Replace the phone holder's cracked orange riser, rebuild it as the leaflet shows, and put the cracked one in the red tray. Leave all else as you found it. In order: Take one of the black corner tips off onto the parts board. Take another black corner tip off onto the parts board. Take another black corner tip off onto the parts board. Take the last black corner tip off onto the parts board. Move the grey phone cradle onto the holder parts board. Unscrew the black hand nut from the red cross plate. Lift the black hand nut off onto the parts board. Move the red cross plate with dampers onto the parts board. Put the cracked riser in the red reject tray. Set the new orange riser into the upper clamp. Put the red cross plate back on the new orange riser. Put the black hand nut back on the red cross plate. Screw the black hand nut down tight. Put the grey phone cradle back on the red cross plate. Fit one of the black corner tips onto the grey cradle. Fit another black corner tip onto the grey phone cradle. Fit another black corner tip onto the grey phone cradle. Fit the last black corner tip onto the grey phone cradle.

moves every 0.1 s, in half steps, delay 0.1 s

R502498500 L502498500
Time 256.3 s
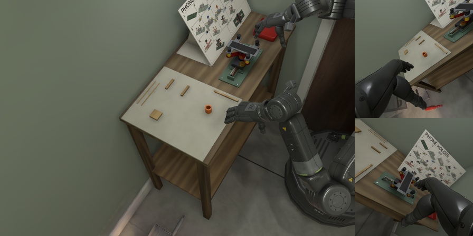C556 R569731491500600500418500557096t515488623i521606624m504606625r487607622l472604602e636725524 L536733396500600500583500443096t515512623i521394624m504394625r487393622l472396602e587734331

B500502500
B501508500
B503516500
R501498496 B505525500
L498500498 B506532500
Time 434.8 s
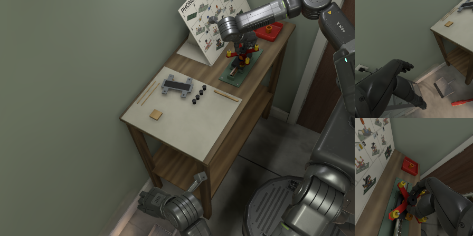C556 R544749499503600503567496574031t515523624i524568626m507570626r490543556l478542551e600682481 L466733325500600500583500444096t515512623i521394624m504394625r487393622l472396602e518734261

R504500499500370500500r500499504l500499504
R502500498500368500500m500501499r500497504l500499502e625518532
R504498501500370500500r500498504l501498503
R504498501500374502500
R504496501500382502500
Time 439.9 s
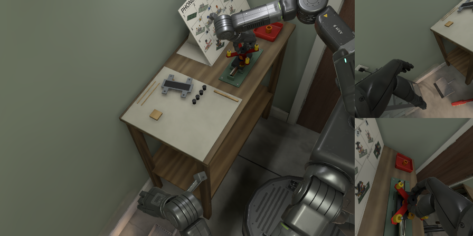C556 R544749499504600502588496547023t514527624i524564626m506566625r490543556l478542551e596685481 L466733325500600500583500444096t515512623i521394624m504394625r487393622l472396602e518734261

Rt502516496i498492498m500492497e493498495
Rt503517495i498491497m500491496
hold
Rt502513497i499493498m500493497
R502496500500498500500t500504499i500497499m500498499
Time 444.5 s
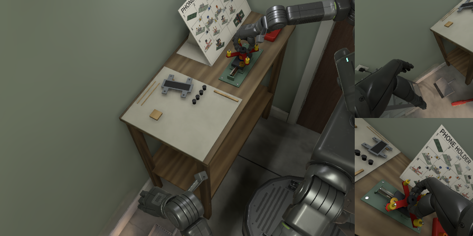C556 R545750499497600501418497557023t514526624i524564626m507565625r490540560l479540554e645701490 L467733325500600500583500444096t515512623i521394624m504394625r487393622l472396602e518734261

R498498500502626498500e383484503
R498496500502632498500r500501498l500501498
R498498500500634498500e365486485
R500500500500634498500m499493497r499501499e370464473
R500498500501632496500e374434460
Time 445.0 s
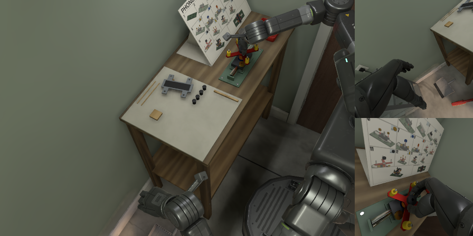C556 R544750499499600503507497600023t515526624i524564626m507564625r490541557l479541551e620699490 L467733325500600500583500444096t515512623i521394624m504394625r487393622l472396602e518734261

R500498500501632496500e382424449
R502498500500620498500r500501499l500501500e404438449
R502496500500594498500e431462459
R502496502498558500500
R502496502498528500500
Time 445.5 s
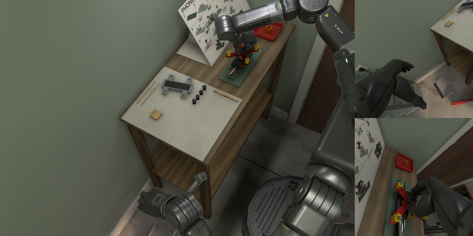C556 R544750499503600502588496548023t515526624i524564626m506564625r490543556l478542551e596685481 L467733325501600500582500443096t515512623i521394624m504394625r487393622l472396602e518734261

hold
hold
hold
Rt503514496i498491497m500494498
R502498500500496500500t501505499i499496499m500498499
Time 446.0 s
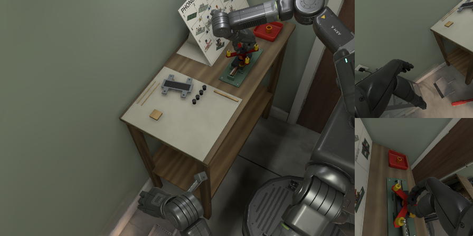C556 R544750499504600501593496537023t515526624i524565626m506564625r490543556l478542551e594685480 L466733325500600500583500444096t515512623i521394624m504394625r487393622l472396602e518734261

R502498500500480500500t500499500i500501500m500501500
R502496500500458500500t500499500m500501500e522478505
R502498500500422500500t500498500i500502500m500502500
R502498500500392500500t500498500i500502500m500502500
R502498500500372500500t500495500i500505500m500505500r500500501l500500501e591474528
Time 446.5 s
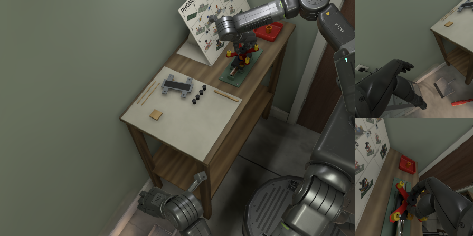C556 R544749499503600503573496568028t515524624i524567626m506567625r490543556l478542551e598682481 L466733325500600500583500443096t515512623i521394624m504394625r487393622l472396602e518734261

R504498501500370500500i500507500m500507500r500500503l501498503
R504498499498370500500i500505499r500499504l501497504
R504500497498370500500t500499500m501502500r500498506l500499504e631530531
R504498499500372502500l500500503
R504498501500378502500r500501503l500500503
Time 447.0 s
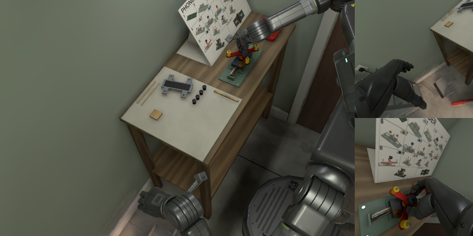C556 R544750499500600503472497596039t515520624i524574625m506574625r490541562l478540556e624681488 L467733325500600500583500443096t515512623i521394624m504394625r487393622l472396602e518734261

R504496502500390502500r500500502
R502498502500404502500r500500502l500500502e571526499
R502500502498414502500
R502498502498418500500r500499501l501500501
R501500504498422502500
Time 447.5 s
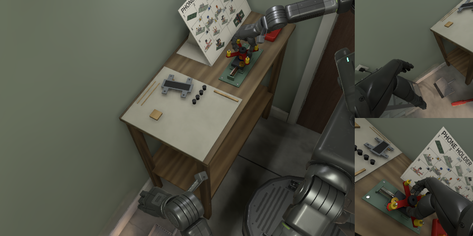C556 R544749498497600502409497541039t515519624i524574625m507574625r490541565l478540559e645689489 L467733325500600500583500444096t515512623i521394624m504394625r487393622l472396602e518734261

R499498504500424502500e503534504 Le498500500
R501498504500422502500e491548507
R502500502500416500500e477558509
R502498502500410500500e456558511
R500498500500416502500e449548508
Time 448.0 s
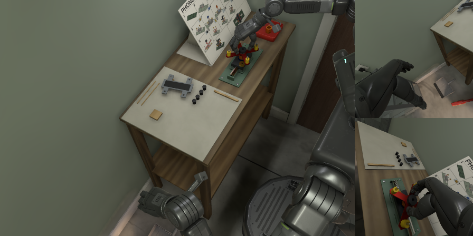C556 R544749499497600500403497476039t515519624i524574625m507573625r490540566l479540559e645698490 L467733325500600500583500444096t515512623i521394624m504394625r487393622l472396602e518735261

R500500498498430502500
R500500498500452500500
R500498500500476500500
R502498500
hold
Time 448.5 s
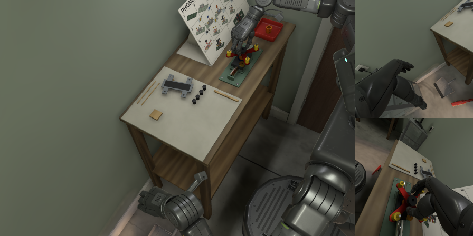C556 R544749499497600497422496437039t515519624i524574625m507573625r490540566l479540559e635704492 L467733325500600500583500443096t515512623i521394624m504394625r487393622l472396602e518734261

hold
Rt500506500i500495500m500494500
R502498500500504500500t500511500i500489500m500488500
R502498500500520500500t500512500i500489500m500489500
R502498500500542500500t500499500i500495500m500499500
R502500500500566500500t501504498i499500499m499497498
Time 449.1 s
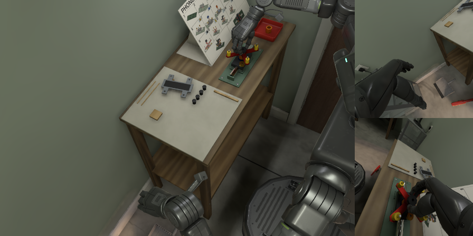C556 R544749499497600497419496441025t514525625i524566626m507566627r490540566l479540559e636704491 L467733325500600500583500444096t515512623i521394624m504394625r487393622l472396602e518734261

R502500498500580500500t502511497i499497499m499494497r500500498l500500499
R502498498500588500500t503518496i499494498m500491497r500500497l500500497
R500496498502590500500t503518496i499492498m500491497r500500497
R500496498502588500500i498491498r500500497l501500498
R500498498500588502500m499490496r500500497l501501498
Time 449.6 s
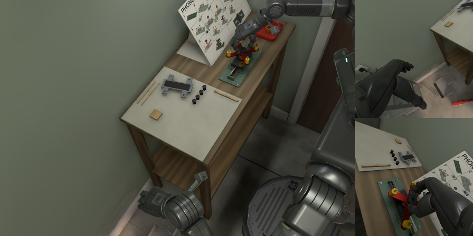C556 R545750499497600500400497501023t514527624i524566625m506566626r490540563l479540557e647702490 L467733325500600500583500444096t515512623i521394624m504394625r487393622l472396602e518734261

R500498498500592502500r500500497l501501498
R498498498500598500500r500500497l500500498
R498498500500606498500m500491497r500501497l500500498
R498498500502618498500e408490508
R498498500502628498500r500501498l500501498
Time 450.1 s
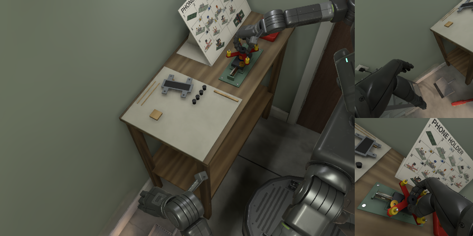C556 R545750499498600502431497572023t514527624i523566626m506565625r490540559l479540554e642701491 L467733325500600500583500444096t515512623i521394624m504394625r487393622l472396602e518734261

R498498502502634498500e368486493
R500498500500634498500e367482483
R500500500500632498500t503517495r499501499l500501499e371456471
R500500500501632496500e380436461
R502498500501632496500e389428452
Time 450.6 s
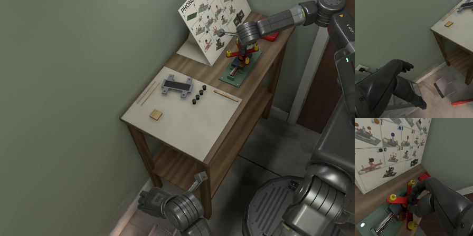C556 R544750499500600503531497595023t514527624i523565625m506565626r490541557l478542551e613697489 L467733325500600500583500443096t515512623i521394624m504394625r487393622l472396602e518734261

R502498500500616498500r500502500e411440452
R502498500500590498500e435460459
R502496502500556500500
hold
R504498501
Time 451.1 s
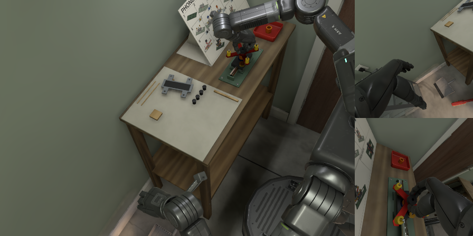C556 R544750499503600502592496540023t514527624i523566626m506565626r490543556l478542551e594685480 L466733325500600500583500444096t515512623i521394624m504394625r487393622l472396602e518734261

R502498500500500500500
hold
Rt502513497i499494498m500494498
Rt501504499i500498499m500498499
R502498500500496500500t500499500i500501500m500501500
R502498500500480500500t500499500i500501500m500501500e506488501
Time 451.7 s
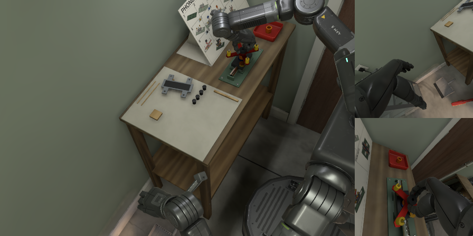C556 R544750499504600501593496537025t514526624i523566625m506566626r490543556l478542551e594685479 L467733325500600500583500444096t515512623i521394624m504394625r487393622l472396602e518734261

R504498501500456500500t500498500i500502500m500501500
R504496501500420500500t500498500i500502500m500502500
R504496501500392500500t500495500i500505500m500506500r500499501l500499501e572466521
R502498500500374500500t501495500i500506500m500508499r500500503l500500503
R504498499500370500500i500504500m500505499r500499504l500499504
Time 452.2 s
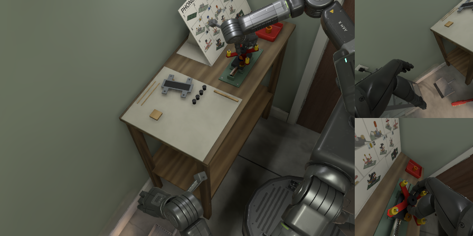C556 R544749499502600503557496582034t514522624i524571626m506571626r490543557l478542552e602680482 L466733325500600500583500443096t515512623i521394624m504394625r487393622l472396602e518734261

R502498498498370500500r500499503l501498506e620518536
R504498501498370500500r500498506
R504500501500374502500m500499500l500500502
R504498501500376502500r500498503l500500502e624532510
R504498501500388502500r500500502
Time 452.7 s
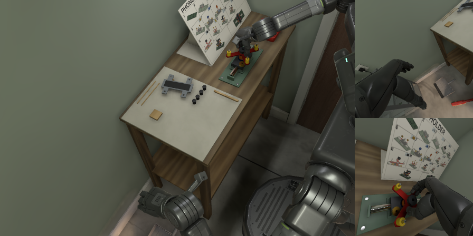C556 R544750498499600503453497588039t515520624i524574626m506574625r490541565l478540558e630683489 L467733325500600500583500443096t515512623i521394624m504394625r487393622l472396602e518734261

R502498502500404502500r500500501
R502498502500414502500l501499501
R501500504498418500500e533512498
R501498504498422502500
R499498504500424502500e505532507
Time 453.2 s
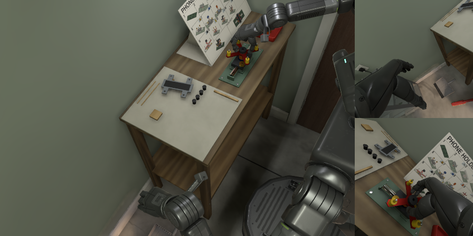C556 R545750498498600501404497529039t515520624i524574626m506574625r490540566l479539560e646690489 L467733325500600500583500444096t515512623i521394624m504394625r487393622l472396602e518734261

R502500502500422502500e493552509 Le500502500
R502500502500416500500e479558509
R500496502500412500500e456556511
R500500500500416500500e444550509
R500500500498428500500
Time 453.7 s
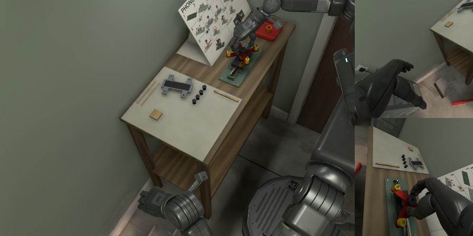C556 R544749499497600499408497462039t515520624i524574626m506574625r490540566l479539560e643700491 L467733325500600500583500444096t515512623i521394624m504394625r487393622l472396602e518734261

R500498500500450502500
hold
R502498498500492500500
hold
hold
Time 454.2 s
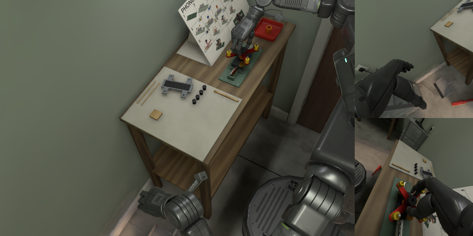C556 R544750499497600497423496437039t515520624i524574626m506574625r490540566l479539560e635704492 L467733325500600500583500443096t515512623i521394624m504394625r487393622l472396602e518734261

R502498500500502500500t500503500i500497500m501498500
Rt500508500i500491500m501492500
R502498500502504500500t500512500i500487500m500488500
R502498500502510500500t500502500i500498500m500499500
R502498500500540500500t501509497i499498498m500498498r500500499l500500498
